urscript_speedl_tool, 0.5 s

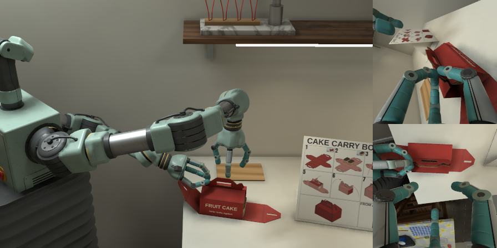R 141 875 1309, -2 100 0, 76 1 -65, 76, tips 0 -46 146, 40 23 147, -39 23 147. L 75 975 1381, 93 32 -17, -31 47 -82, 0, tips 0 14 142, 1 0 139, -5 -3 140. Base. Camera 1102, 0 48 88, 100 0 0

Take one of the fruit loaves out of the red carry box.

speedl(in_tool([0.057, -0.043, 0.045, 0.03, 0.00, 0.00]), a=5) # right
rq_move(119) # right
set_thumb([0.000, 0.000, 0.000]) # right
set_index([0.000, 0.000, 0.000]) # right
set_middle([0.000, 0.000, 0.000]) # right
speedl(in_tool([-0.008, 0.005, 0.003, -0.02, -0.02, -0.01]), a=5) # left
rq_move(252) # left
set_thumb([0.000, 0.032, 0.019]) # left
set_index([0.038, -0.021, 0.034]) # left
set_middle([-0.037, -0.023, 0.030]) # left
set_base([0.000, 0.000, 0.000])
